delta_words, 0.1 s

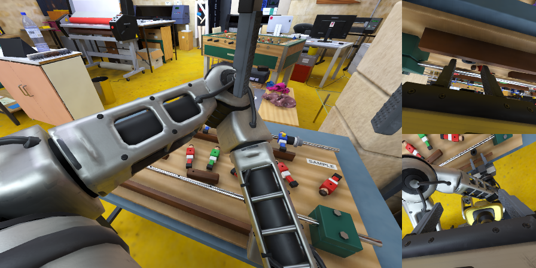R 96 65 134, 0 100 0, 84 0 -54, 110. L 169 413 149, 25 70 67, -94 0 35, 49. Base. Head 33 39. Camera 482, 0 63 78, 100 0 0

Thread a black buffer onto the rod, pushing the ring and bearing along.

R right 0 L right 5 down 16 away 15 tipaway 0 B500500500 E500499
